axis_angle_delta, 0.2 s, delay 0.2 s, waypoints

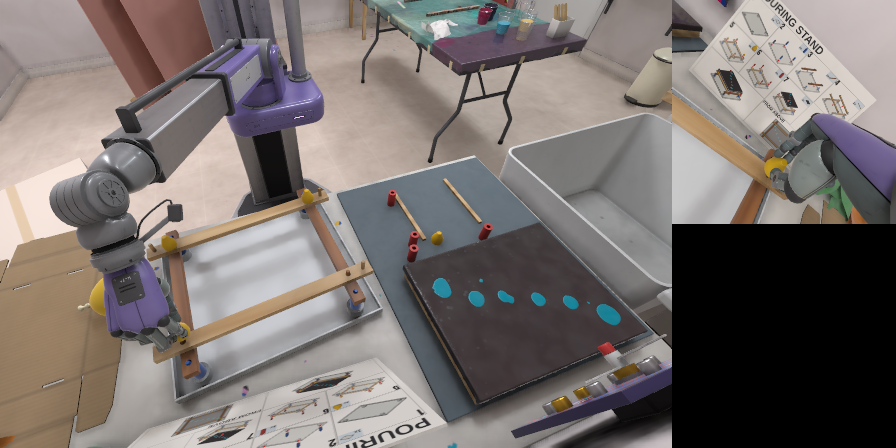R 866 -271 148, 0 0 -100, 100 9 0, 14, tips 16 32 121, 23 61 122, 6 62 122, -8 30 71, -18 31 63. Base. Camera 1147 -75 639, -62 19 -76, 32 95 -3

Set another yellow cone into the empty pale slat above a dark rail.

position: 0.2 -1.2 -1.4; rotation: -0.37 0.00 -0.93 0.3; gripper: 0.0; thumb: 0.1 0.5 -0.1; index: -0.1 -0.3 -0.1; middle: 0.0 -0.1 -0.1; ring: -0.1 0.0 0.0; little: 0.1 -0.1 0.0
base: 0.0 -0.1 0.0
